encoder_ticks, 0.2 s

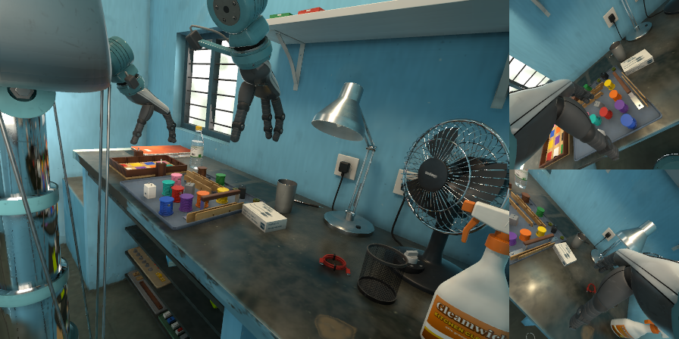R joints 4 99 -60 131 -6 -33 99, 268 -401 313, 0 0 -100, 100 0 0, 96, tips 15 -12 123, 21 106 124, 4 106 125. L joints 21 5 -81 100 -15 -93 80, 278 -55 236, 0 0 -100, -100 0 0, 96, tips 15 12 123, 21 -106 124, 4 -106 125. Torso joints 678. Base. Camera -142 -697 376, 79 55 -25, 59 -79 13
2095,3169,1367,3533,1983,1667,3174,96,15,-12,123,21,106,124,4,106,125,2290,2104,1122,3188,1879,991,2962,96,15,12,123,21,-106,124,4,-106,125,678,0,0,2048

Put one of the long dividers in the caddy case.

2094,3167,1370,3541,1990,1657,3167,96,15,-12,123,21,106,124,4,106,125,2289,2111,1123,3196,1879,993,2962,96,15,12,123,21,-106,124,4,-106,125,678,-4,-21,2046
